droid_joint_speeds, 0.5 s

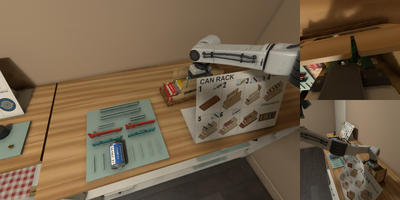R joints 57 81 -109 72 86 -69 25, 884 -288 75, 1 0 -100, -12 -99 0, 58. Torso joints 571. Base. Camera 510 162 606, 56 -27 -79, -43 -90 0

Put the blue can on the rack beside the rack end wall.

[0.12, 0.31, 0.12, 0.41, 0.16, -0.19, 0.21, 0.39, 0.010, 0.000, 0.000, 0.000]
